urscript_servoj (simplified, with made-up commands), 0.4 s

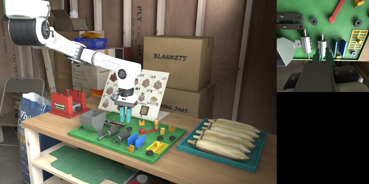R joints -26 73 106 110 -67 -83 -99, 646 -194 109, 2 3 -100, 19 -98 -3, 19. Torso joints 553. Base. Camera -237 -798 544, 82 50 -27, 52 -85 2
servoj([-0.4551, 1.2772, 1.8526, 1.9267, -1.1735, -1.4525, -1.7310])
rq_move(203)
set_torso([0.553])
set_base([0.000, 0.000, 0.0000])

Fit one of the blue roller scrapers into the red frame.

servoj([-0.3089, 1.2316, 1.8552, 1.8411, -1.1628, -1.4126, -1.6186])
set_base([0.000, 0.000, 0.0001])
